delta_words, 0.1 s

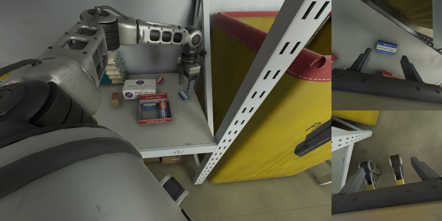R 271 192 55, 0 100 0, 69 0 -73, 110. L 93 343 495, 0 100 0, 38 0 -93, 70. Base. Head 47 46. Camera 920, 0 72 70, 100 0 0

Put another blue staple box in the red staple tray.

R right 0 L left 1 down 26 tipaway 0 B500500500
